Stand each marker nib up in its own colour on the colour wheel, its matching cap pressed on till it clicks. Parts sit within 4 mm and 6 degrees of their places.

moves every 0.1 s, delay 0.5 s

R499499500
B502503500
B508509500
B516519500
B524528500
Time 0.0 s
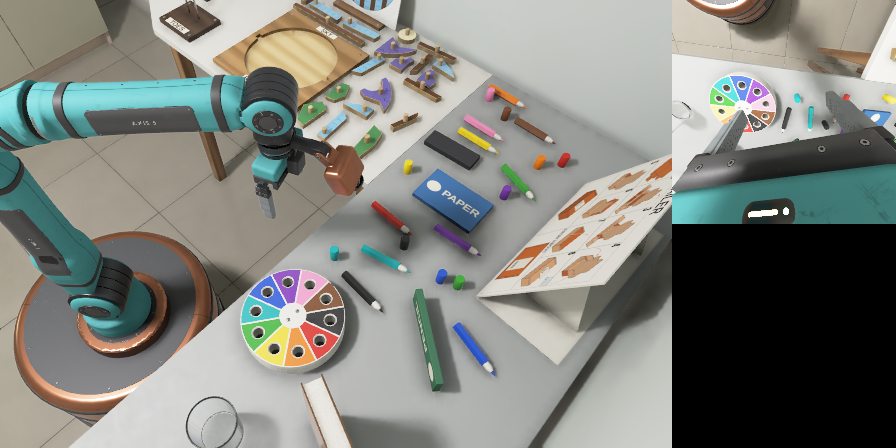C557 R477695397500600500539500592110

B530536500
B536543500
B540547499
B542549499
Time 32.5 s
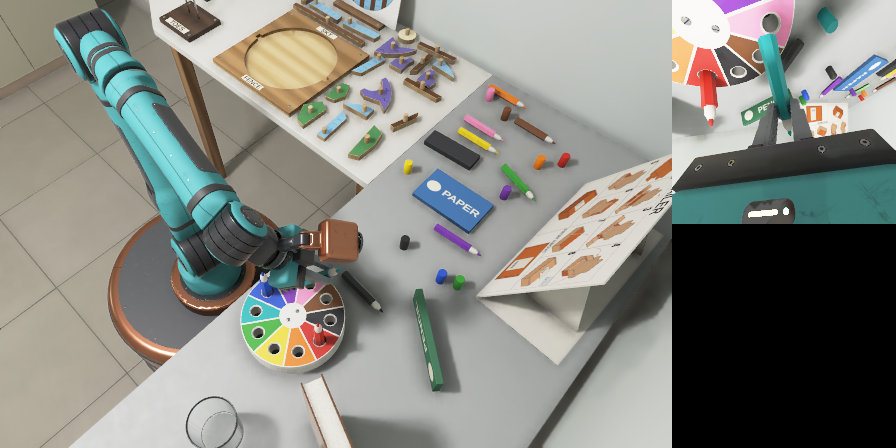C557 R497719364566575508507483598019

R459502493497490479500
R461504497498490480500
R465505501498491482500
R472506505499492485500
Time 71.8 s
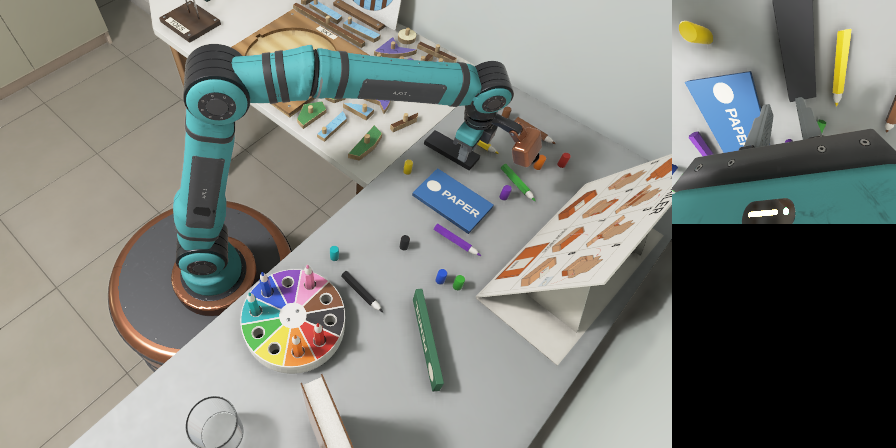C557 R584738460501599510561492579033

R508501510
hold
hold
hold
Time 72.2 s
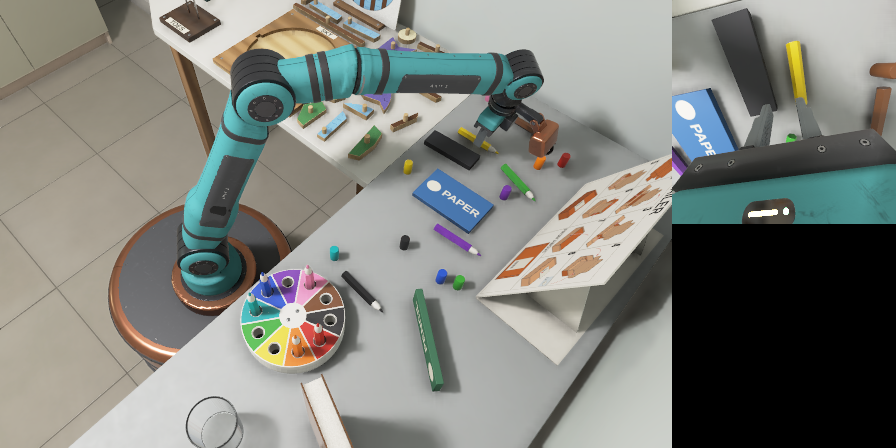C557 R597741475489599512566498575033

hold
hold
hold
R498498498
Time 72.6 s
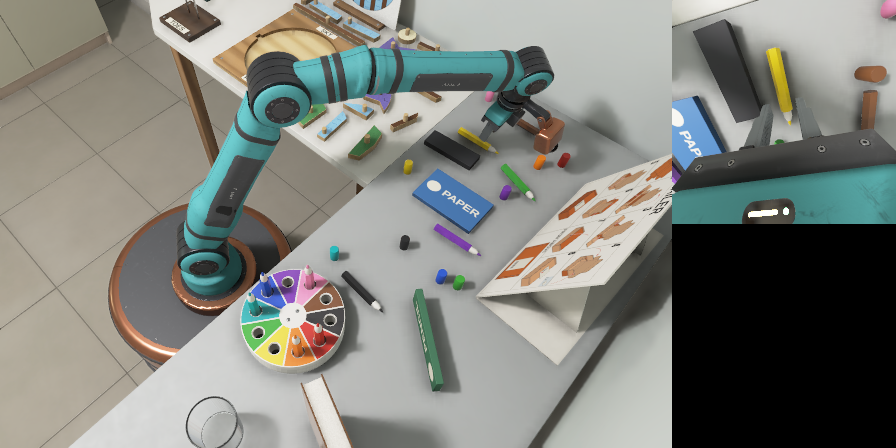C557 R600742478487598513568500573033

hold
hold
R499498499
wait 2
R499506499
R498515500
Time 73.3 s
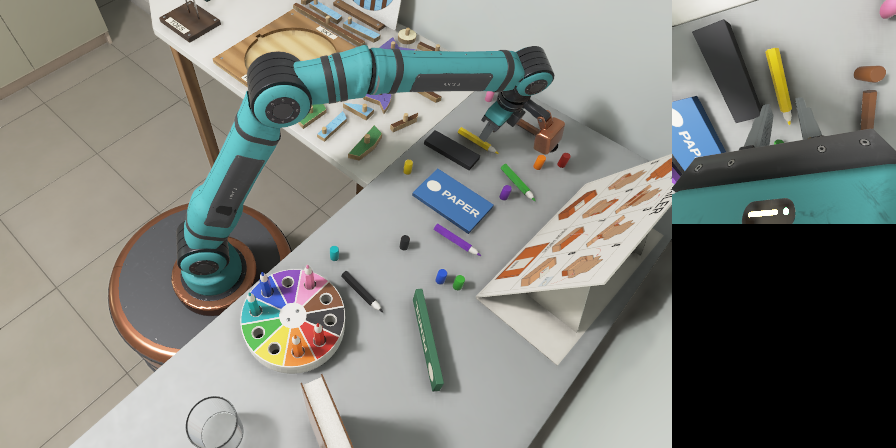C557 R600742478487598513568500573033

R498522500
R498524500
R498521499
R499516499
R499509499
R499503500
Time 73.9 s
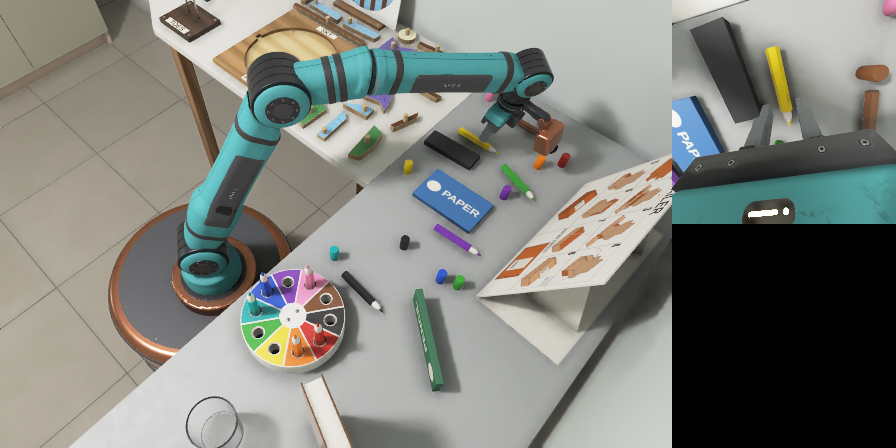C557 R600744478487598513568499573033

hold
hold
hold
R499499499500499501481
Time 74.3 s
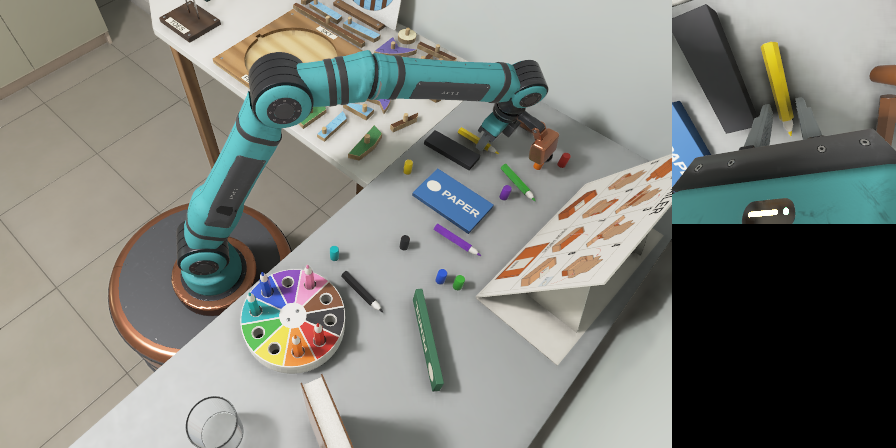C557 R600752478487598513568500573033

hold
R499499500500500500500
R499498500
hold
hold
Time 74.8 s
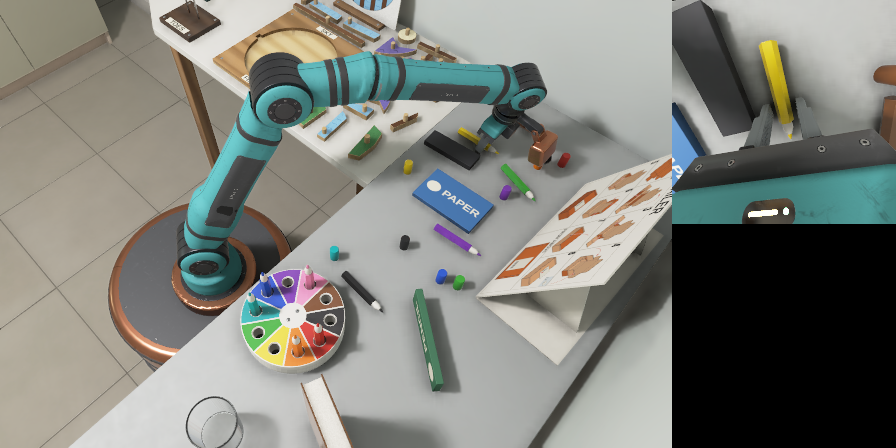C557 R600753478487598513568500573033

hold
R499498499500500500493
R499497499500500500504
R499492499
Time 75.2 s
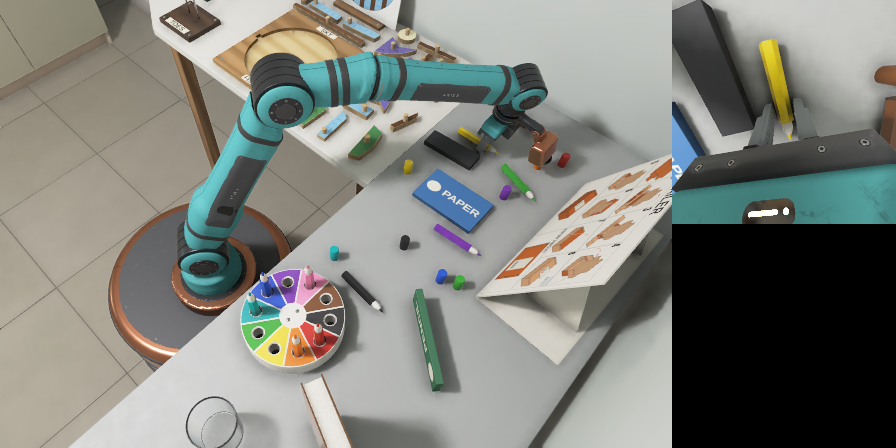C557 R600753478486598513568500573020

R498486499
R495477495500499499500
R491471489500498497500
R483467476499497494500
R474467464499496491500
R467469453498494489500
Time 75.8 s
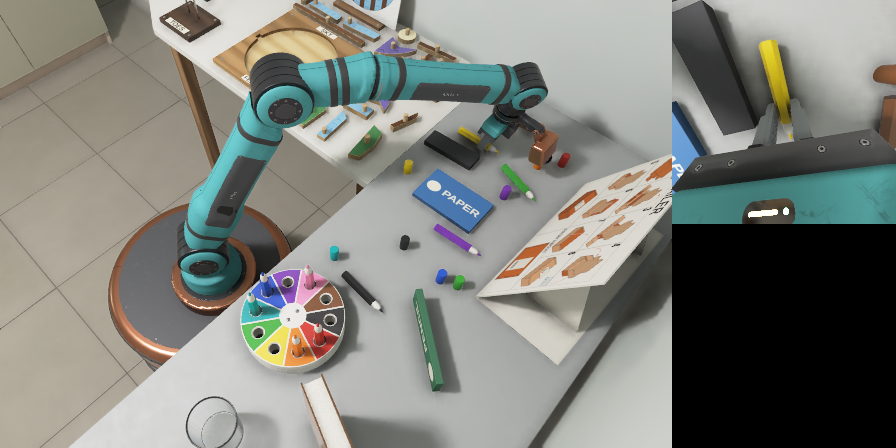C557 R600752478486598513568500573019

R464473447497493487500
R462477445497493487500
R461479444497493486500
R460480444497493486500
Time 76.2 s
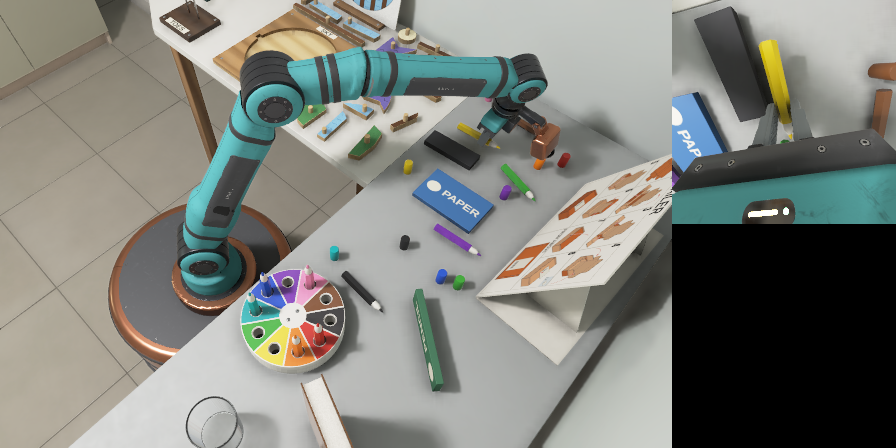C557 R597743473490599512566498575019

R460481444497493486500
R459483443496493486500
R459484443496493486500
R459484443496493486500
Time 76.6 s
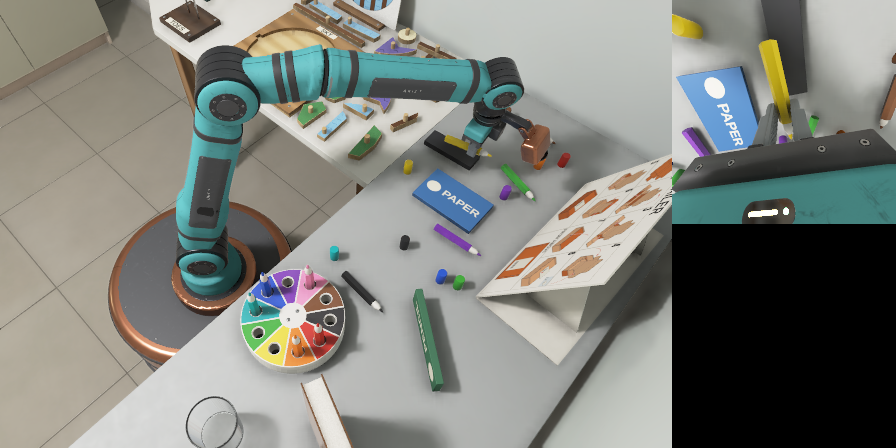C557 R585735456503599510559490580019

R459484444496494486500
R458485444496494486500
R458485444496494486500
R457485445496494486500
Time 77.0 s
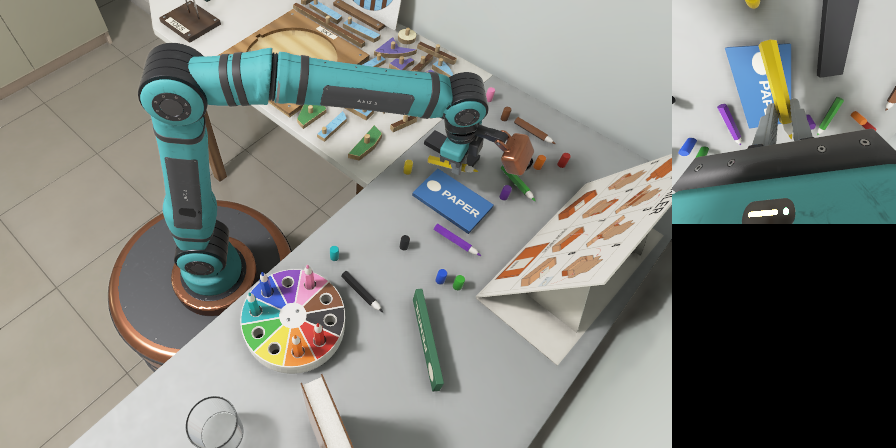C557 R573729438518598508551484585019

R457485445496494486500
R457486445495495486500
R457486446495495486500
R456486446495496486500
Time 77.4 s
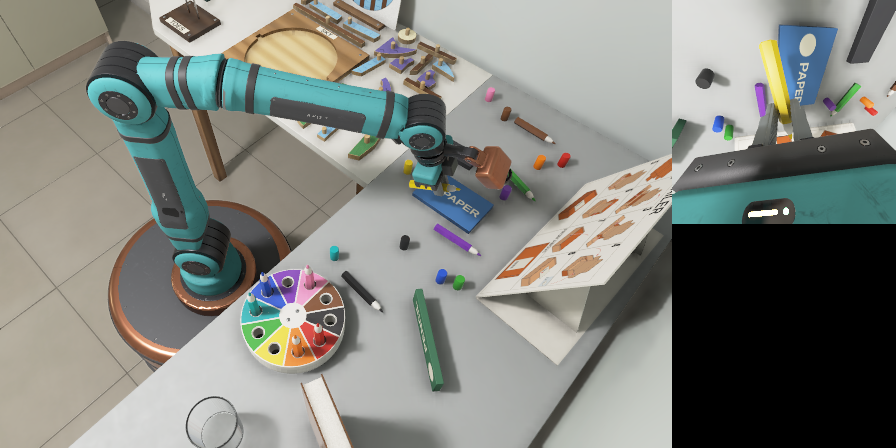C557 R559725419533594506541480589019

R455486447495496486500
R454486448494497486500
R453487449494497486500
R451488450494497486500
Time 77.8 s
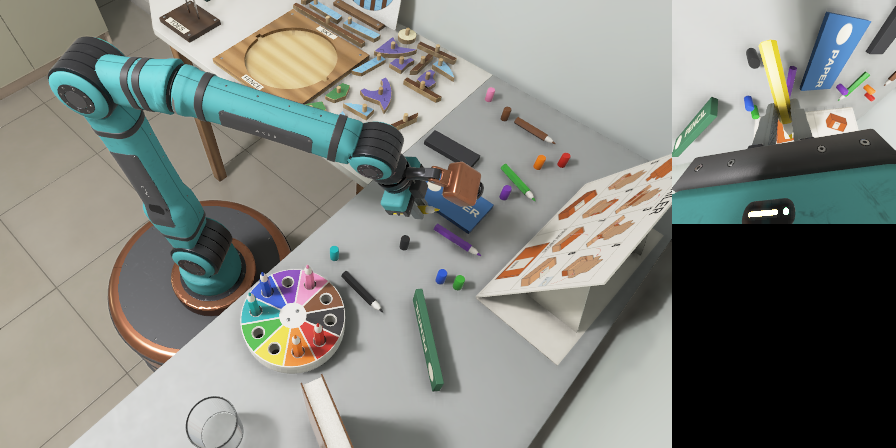C557 R544720399550587505530478593019

R450488450493498486500
R449489452493498486500
R449491455493499486500
R448493458494499486500
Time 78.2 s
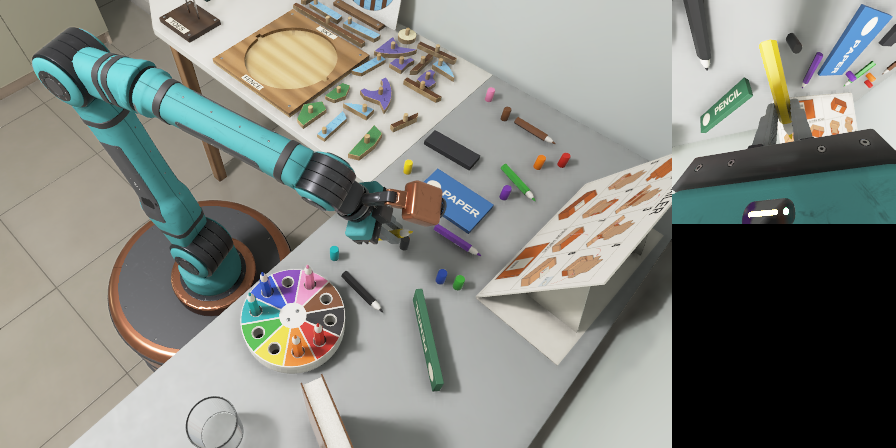C557 R531716383561579503523478595019

R447496462494499486500
R447499465493498485500
R446502467493498485500
R446506468493498484500
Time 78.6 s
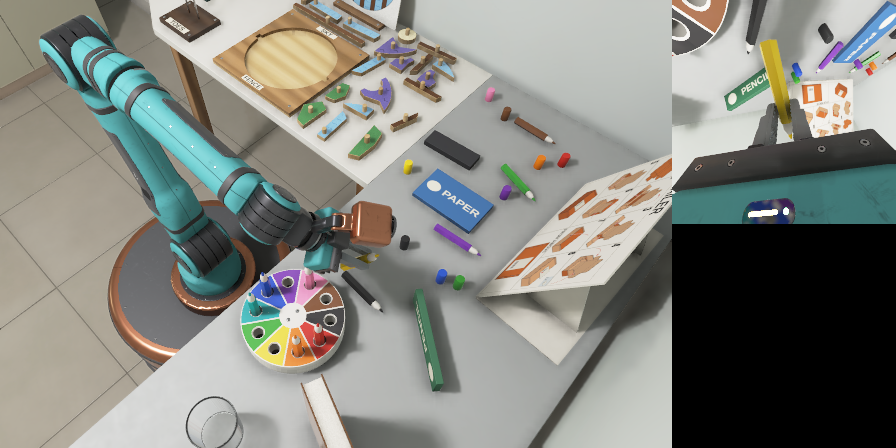C557 R515713367574568500517482597019

R447509468493498483500
R451512469493497482500
R457515469492497482500
R466515472493498484500
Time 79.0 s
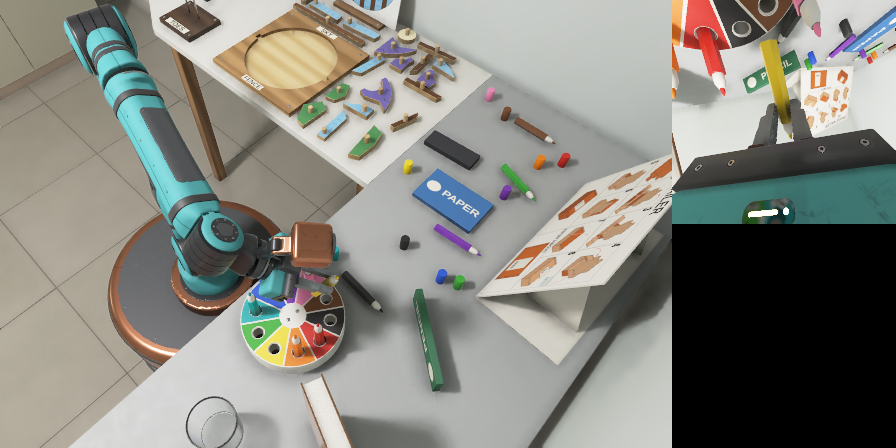C557 R498712354584554497513487598019

R476515476494498486500
R485511481496498490500
R492508487497499493500
R496504492498499495500
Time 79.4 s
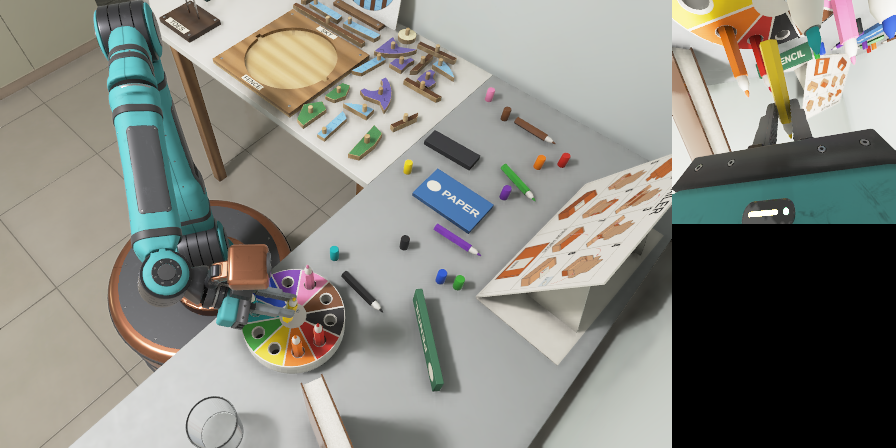C557 R481715344593537495508493599019

R498502497
hold
R499500500500500500500
hold
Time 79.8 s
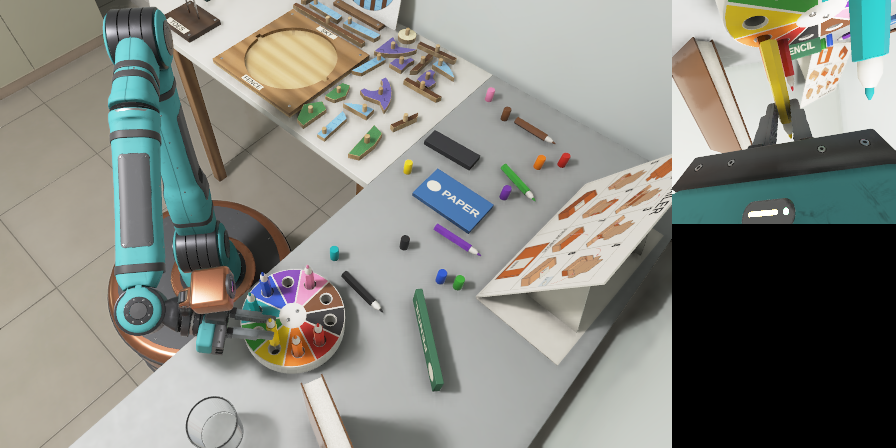C557 R473720336597522495505499600019

hold
hold
hold
R500499502
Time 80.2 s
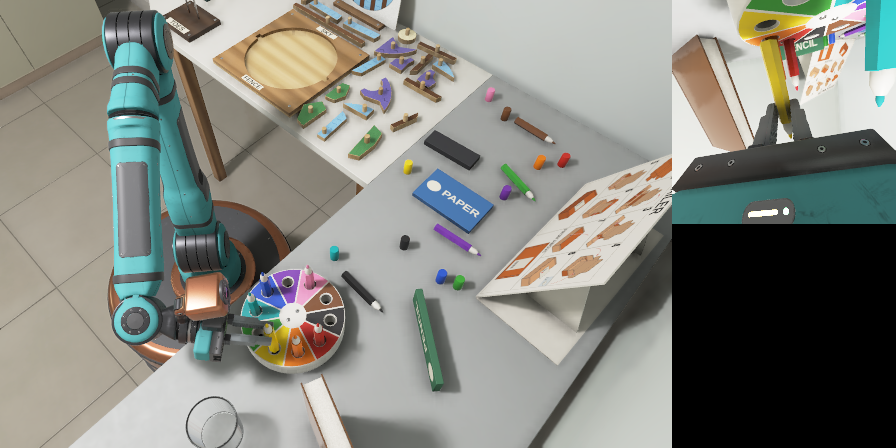C557 R472721335598519495505500600019

hold
R500499502
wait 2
R499502502
R498505502
R498509502
R498510501
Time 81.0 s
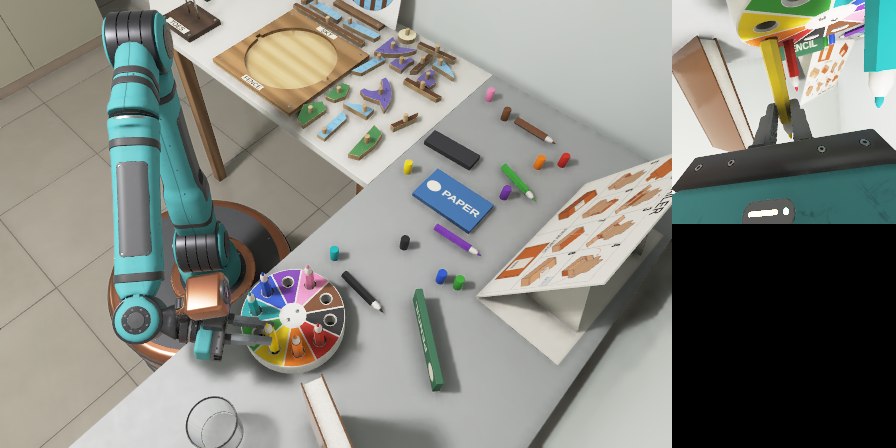C557 R473721335598519495505500600019

R499512501
R499514501
R499517501
R500519500
R499518501
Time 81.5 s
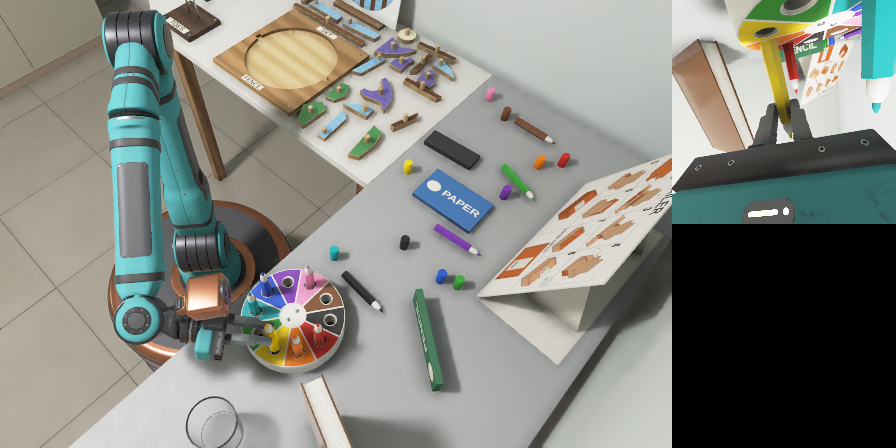C557 R472722335598519495505500600019

R499516501
R499510501
hold
hold
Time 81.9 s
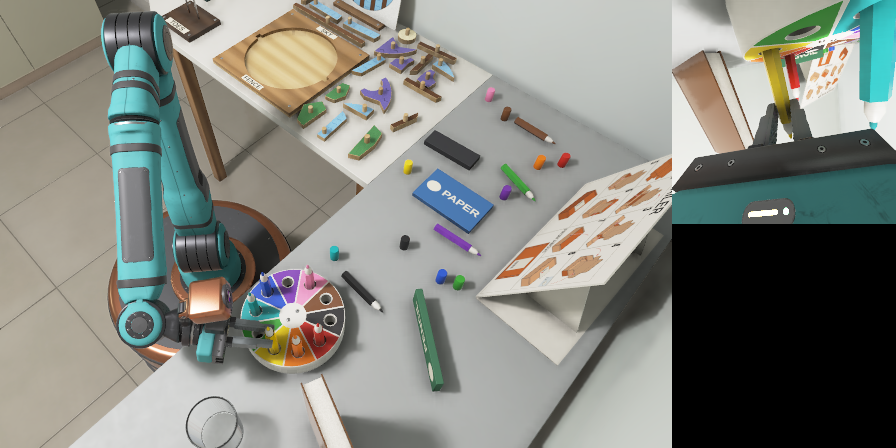C557 R472727335598519495505500600019

hold
R500500501500500500515
hold
hold
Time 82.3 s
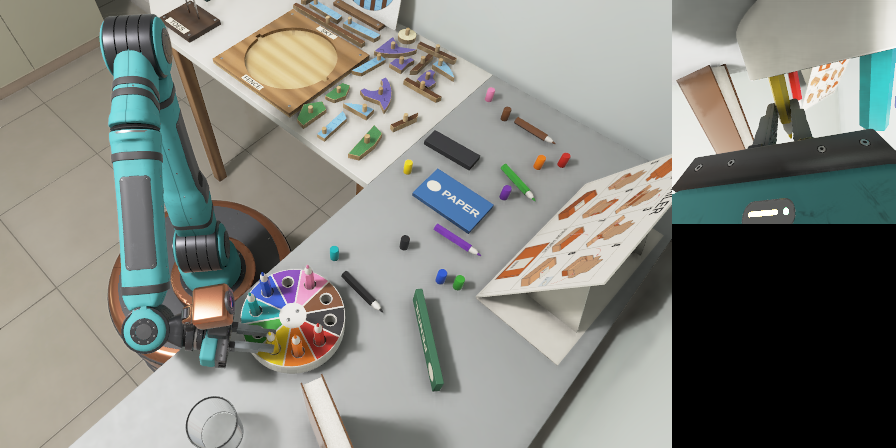C557 R472733335598519495505500600019

hold
R496498501
R491496501
R483490502500501501500
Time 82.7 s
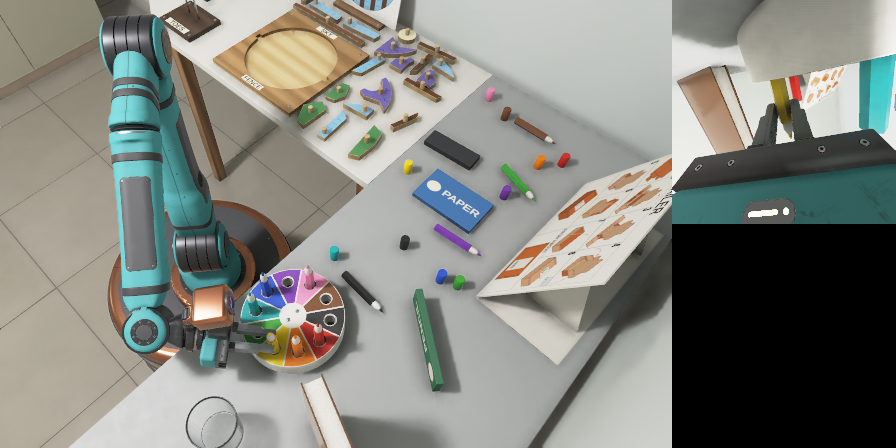C557 R472733335598519495505500600030

R475483503501501502500
R474473507503502505500
R479465512505504508500
R491461518507505512500
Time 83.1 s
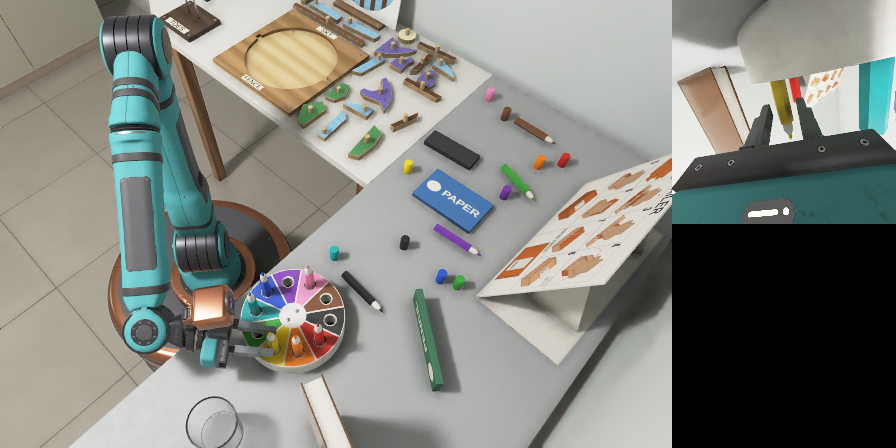C557 R472733335598519495505500600034

R505461524508506515500
R519467528508506516500
R531476531508506517500
R538484532508506517500
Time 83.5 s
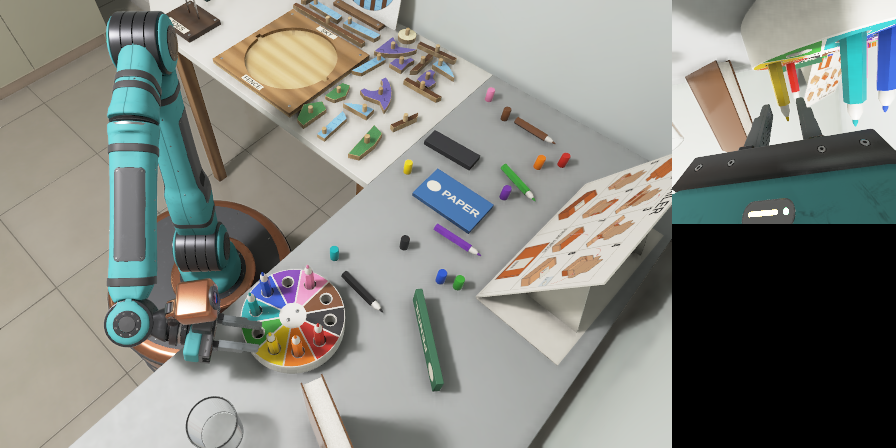C557 R465728336597522494506498600034

R541491531508506516500
R542497529507505515500
R542501527507505514500
R543505526506504513500
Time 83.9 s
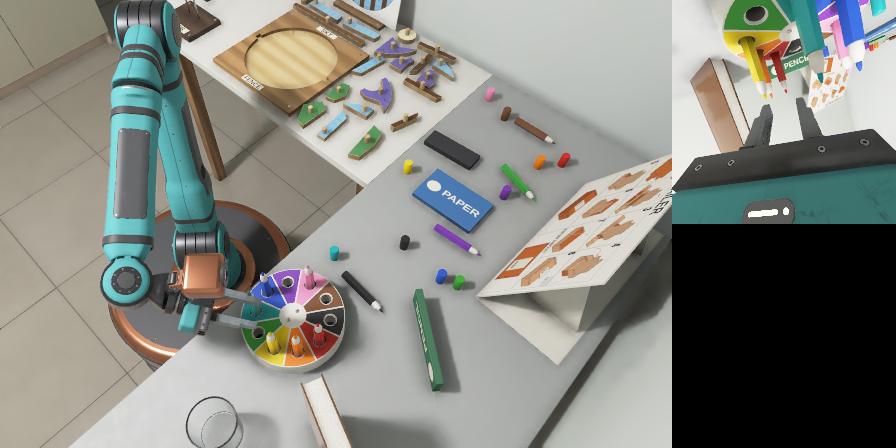C557 R467716344592539491513491599034

R544507526506504513500
R545510527506504513500
R546513527506504513500
R547515528506503514500
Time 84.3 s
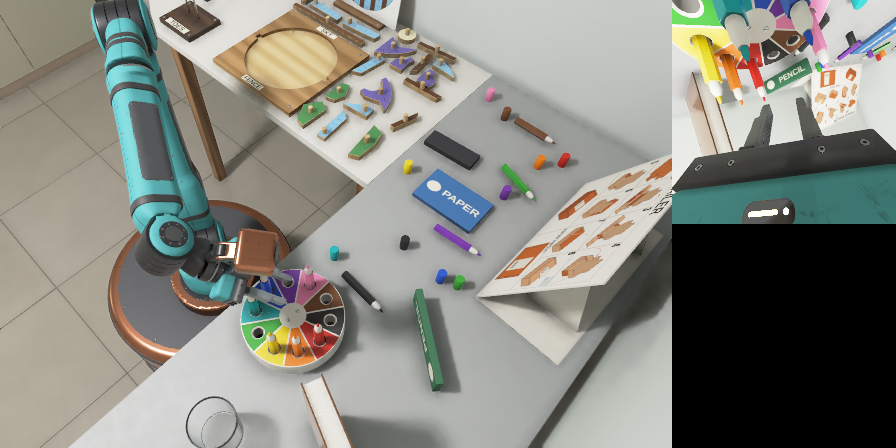C557 R481714354582556490522485596034

R549516529506503515500
R551518532506504516500
R553520533507505517500
R555522535507506518500
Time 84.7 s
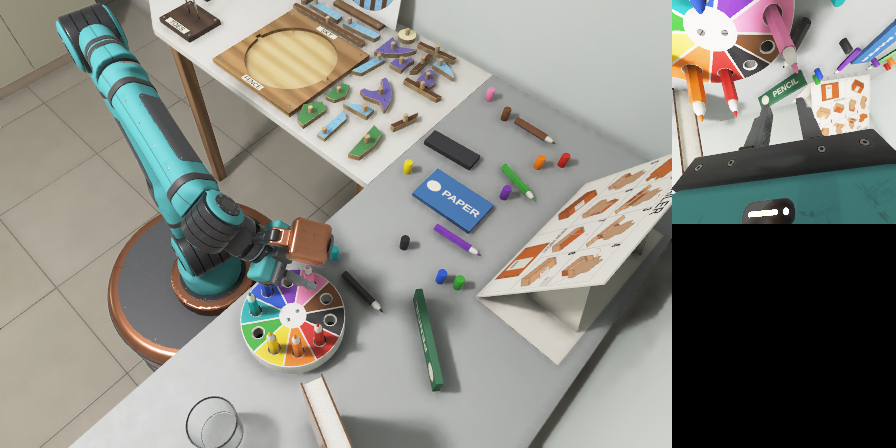C557 R495716363572569491530482594034

R556522536507506519500
R556521537506506519500
R556521537506506519500
R555521537506507519500
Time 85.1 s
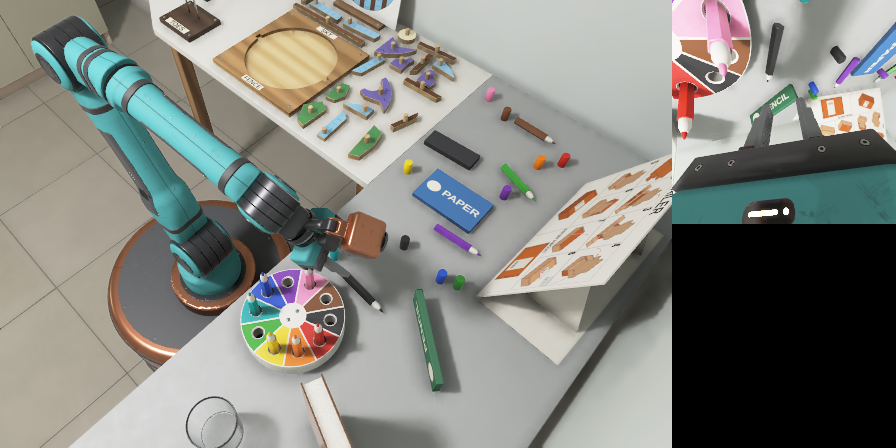C557 R511722372558581493537482591034

R555521538506507520500
R555521537506507520500
R553520536506507520500
R550518534506506518500
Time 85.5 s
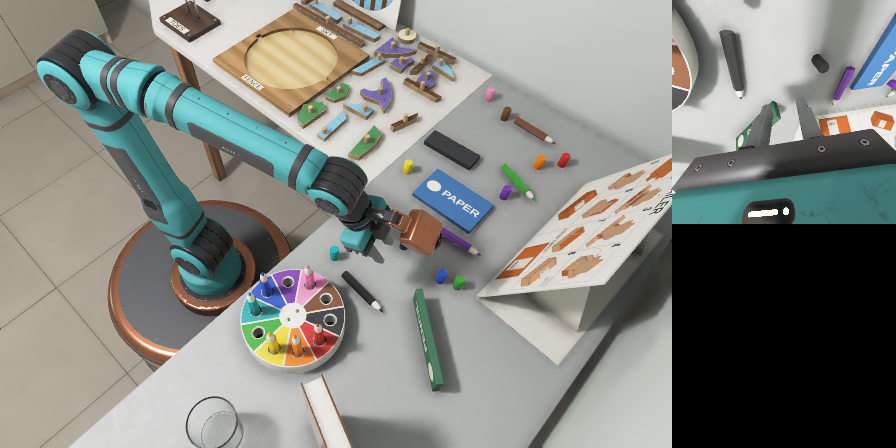C557 R530729384538592496547485587034

R544515531506505517500
R537512526505505514500
R528509520504504511500
R520506514503503507500
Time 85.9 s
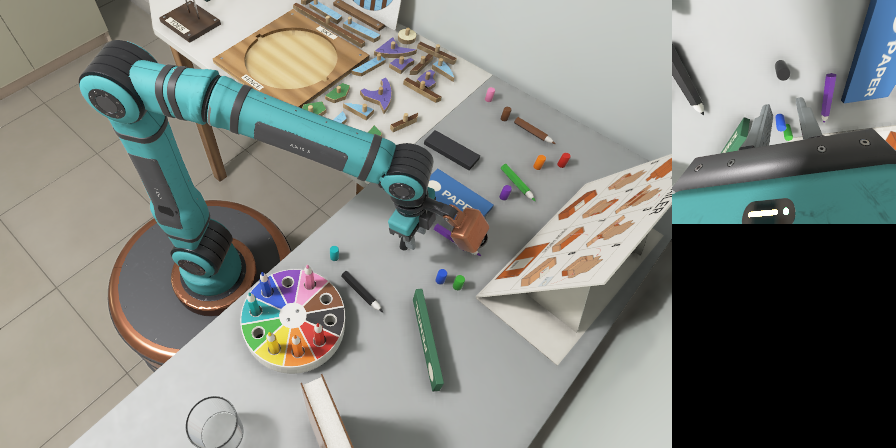C557 R548736396516599499557491582034

R512503508502501504500
R506501504501501502500
hold
hold
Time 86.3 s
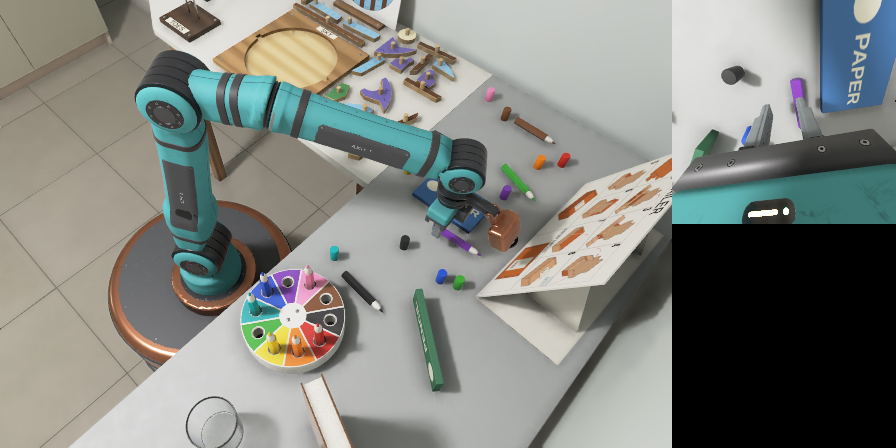C557 R563741405497600505563498578034

hold
hold
hold
R498499499
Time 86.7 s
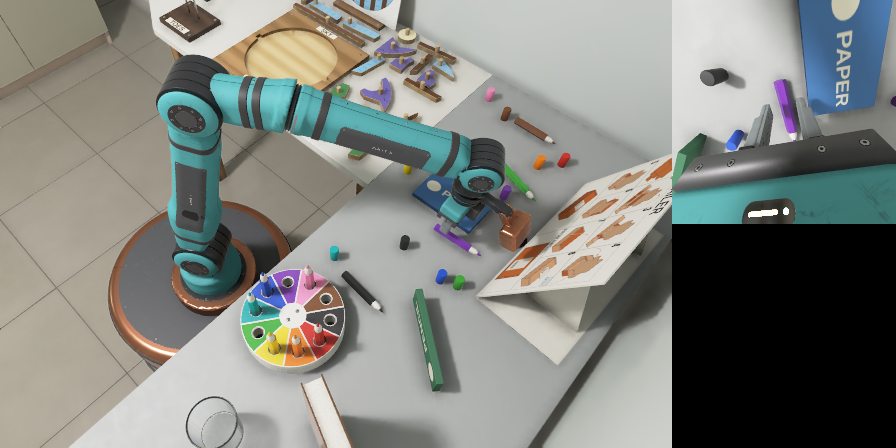C557 R567743408492599507565500576034

hold
hold
R499498499
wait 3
R499507500
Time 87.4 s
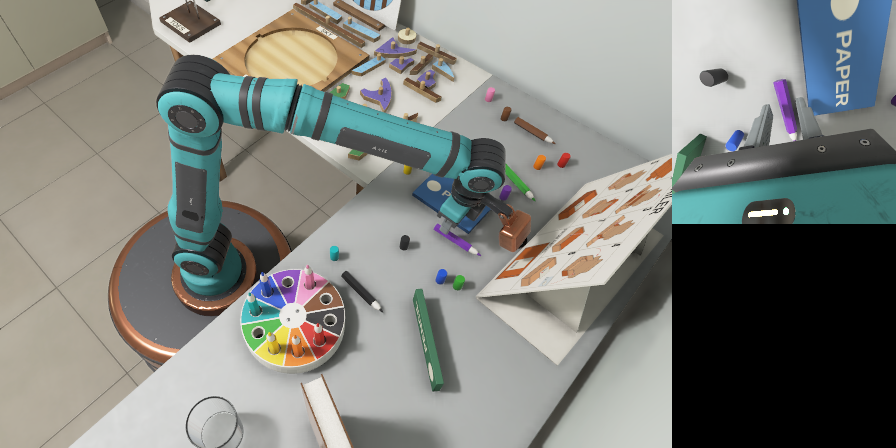C557 R567743408492599507565500576034

R499515500500499500500
R498522500
R498524500
R498521500
R499516500
R499509500
hold
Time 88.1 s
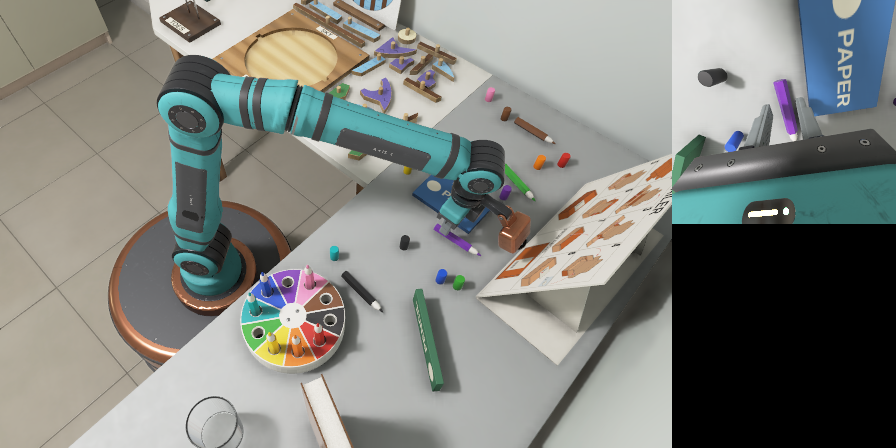C557 R567745408492599507565500576034

R499500500
hold
hold
R499499500500500500481
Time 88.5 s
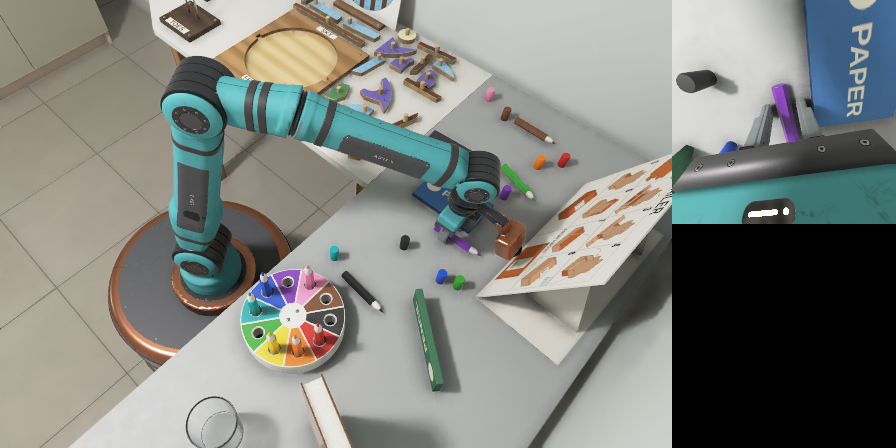C557 R567752408492599507564500577034

hold
hold
hold
hold
R499498499500500500493
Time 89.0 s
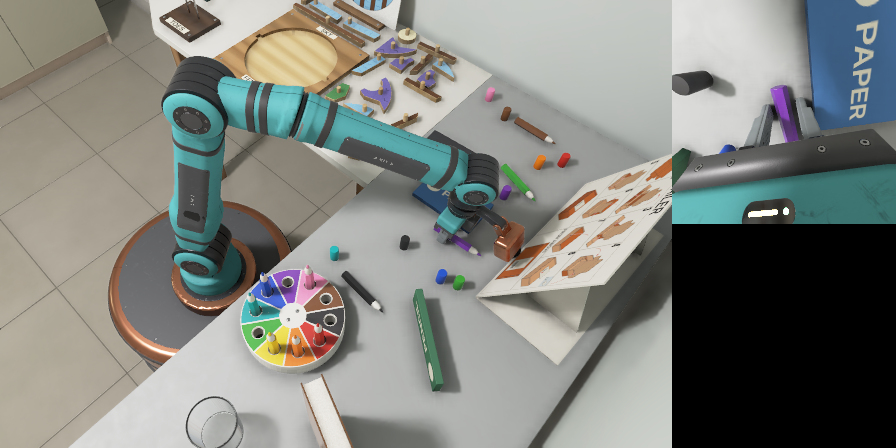C557 R567753408492599507564500577034

R499496499500500500504
R499491500
R498483501
R496475503500501500500
R490472508500504500500
R481474515500508500500
R472482523500511500500
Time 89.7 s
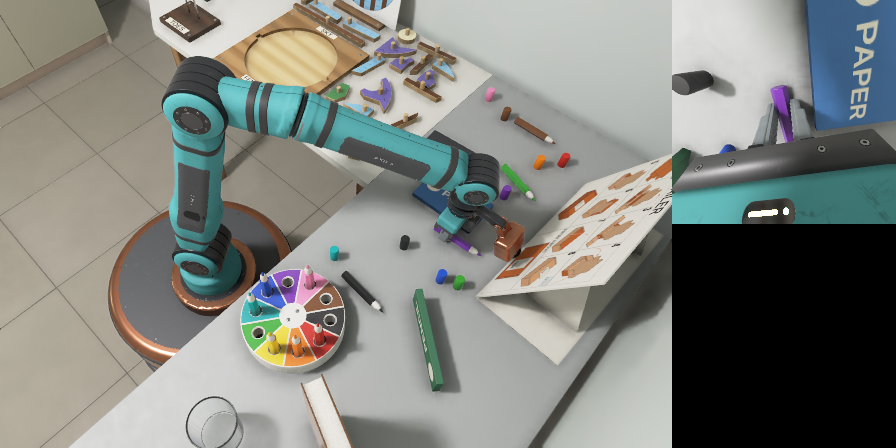C557 R567753408492599507564500577019

R465493530500514500500
R463504532500515500500
R465511530500514500500
R472517523500511500500
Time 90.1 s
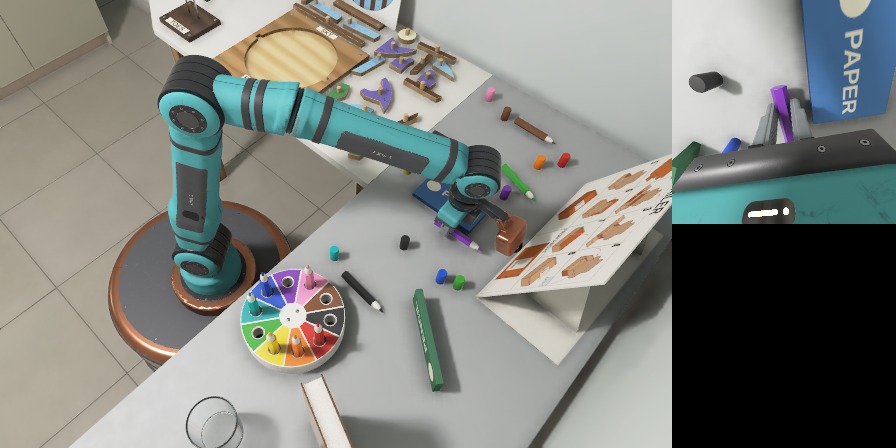C557 R566747409492599507565500576019

R483521514
R491521507
R497517502
R498511500500501500500
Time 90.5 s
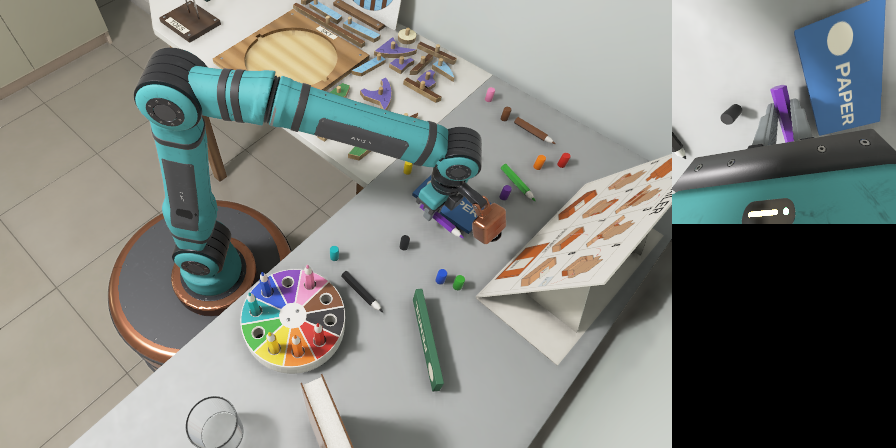C557 R556744418493599508575500566019

R499505500
hold
hold
hold
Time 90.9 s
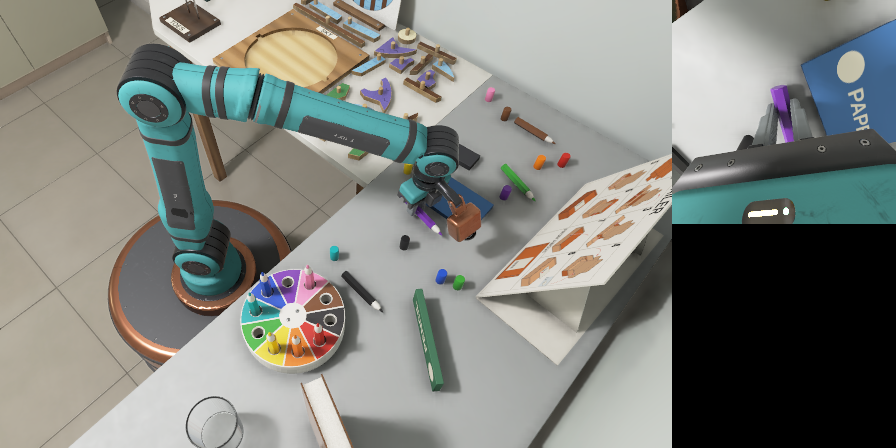C557 R549750424494599508581500558019

R499499499500500500515
hold
hold
hold
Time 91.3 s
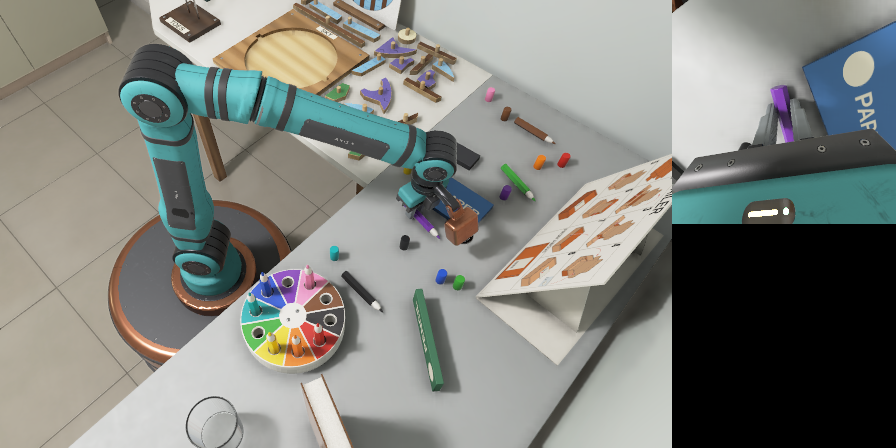C557 R549753424494599508582500557019

hold
R501497498502500501500
R503496494505500503500
R508495488509500506500
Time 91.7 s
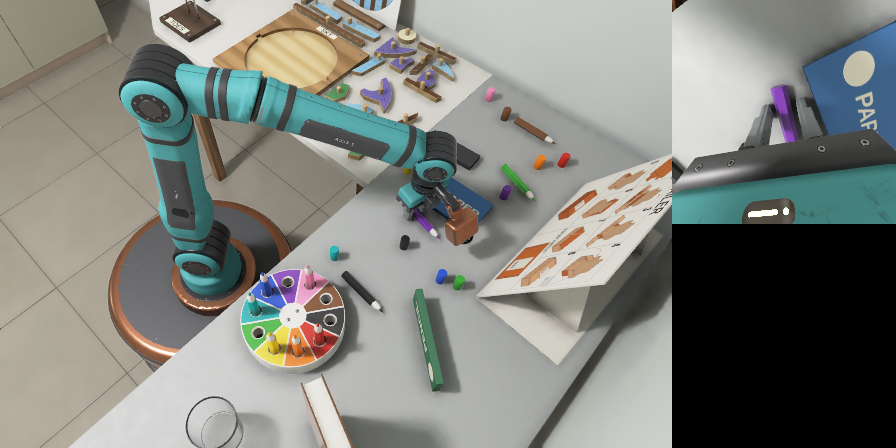C557 R549753424494599508582500557034

R511495482513500508500
R513496479515500510500
R513499479515500510500
R510500484512500508500
R507501488508500506500
hold
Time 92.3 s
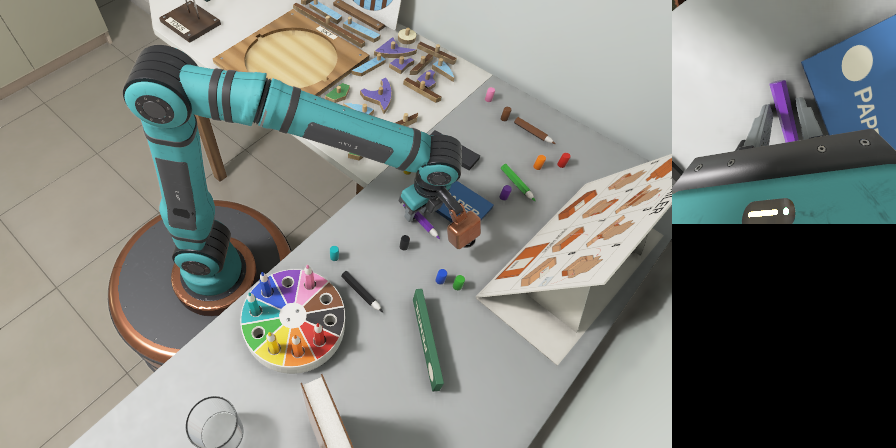C557 R550753422491599513582500557034

R501500497502500502500
hold
hold
hold
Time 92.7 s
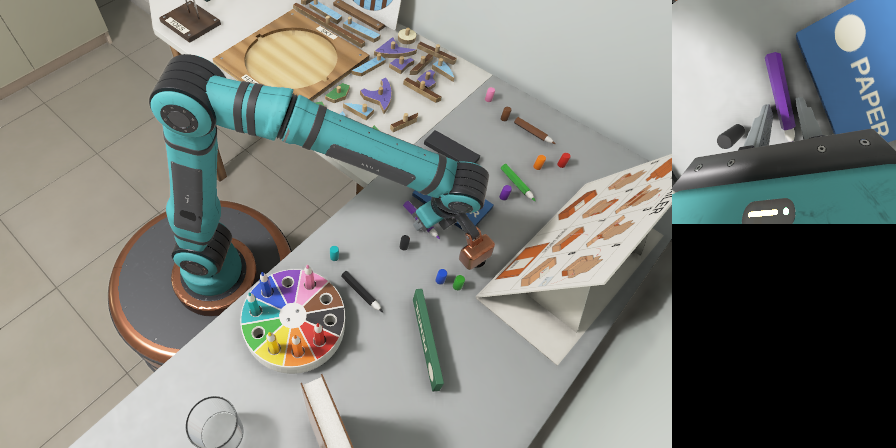C557 R555752416480594528582500557034

R499498500500500499480
hold
hold
R499499500
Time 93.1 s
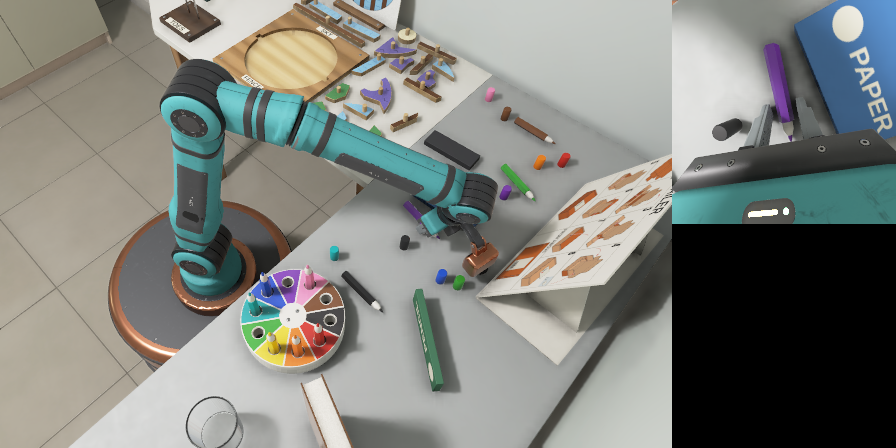C557 R556753414477592532582501557034

hold
R499499500500500500493
R499498500500500500504
R499493500
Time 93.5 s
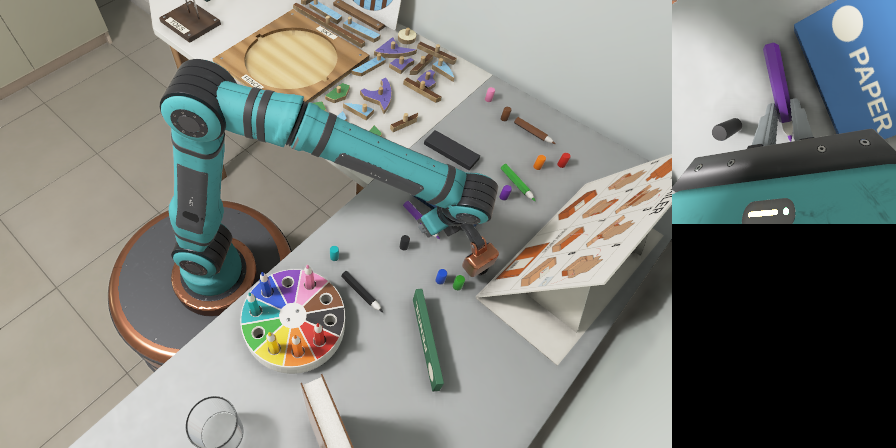C557 R556753414478592532582500557019

R498486500
R495476499498500499500
R490469498495501499500
R479467494490503497500
R469468491485505496500
R460472487480506494500
